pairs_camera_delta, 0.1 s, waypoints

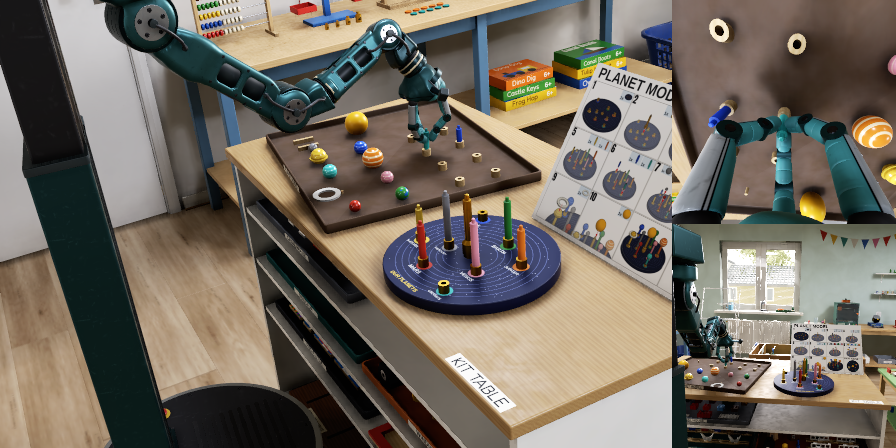R 197 -193 1848, 12 88 46, -99 7 13, 5, tips 0 -13 150, 9 5 150, -9 5 149. Base. Camera 755, -12 -88 -46

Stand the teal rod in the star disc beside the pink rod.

position x=-3 y=-22 z=-12 rotation rx=+0.2 ry=+0.1 rz=+0.3 grip=+15 thumb thumb_x=+0 thumb_y=+23 thumb_z=-16 index index_x=-28 index_y=-16 index_z=-25 middle middle_x=+28 middle_y=-16 middle_z=-24 | base forward=+0 left=+0 turn_left=+0.0
